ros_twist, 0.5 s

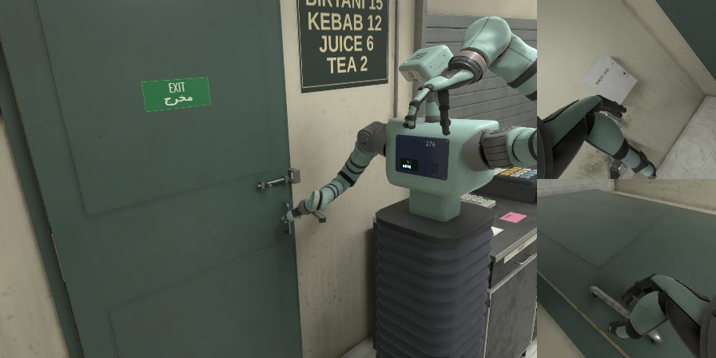R 233 -509 1026, -38 -79 -49, 93 -33 -19, 37, tips 13 14 105, 17 64 105, 4 64 105. L 491 279 1513, 27 0 -96, -95 19 -26, 81, tips 13 10 103, 18 -89 104, 3 -89 105. Camera 1117 656 1621, -54 -80 -27, -81 58 -8

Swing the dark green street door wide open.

right_twist: {linear: {x: -0.014, y: -0.026, z: -0.011}, angular: {x: 0.00, y: 0.00, z: 0.00}}
right_gripper: {position: 0.021}
right_thumb: {thumb_x: 0.000, thumb_y: 0.009, thumb_z: 0.000}
right_index: {index_x: 0.000, index_y: -0.013, index_z: 0.000}
right_middle: {middle_x: 0.000, middle_y: -0.015, middle_z: 0.000}
left_twist: {linear: {x: -0.001, y: -0.001, z: 0.000}, angular: {x: 0.00, y: 0.00, z: 0.00}}
left_gripper: {position: 0.081}
left_thumb: {thumb_x: 0.000, thumb_y: 0.000, thumb_z: 0.000}
left_index: {index_x: 0.000, index_y: 0.000, index_z: 0.000}
left_middle: {middle_x: 0.000, middle_y: 0.000, middle_z: 0.000}
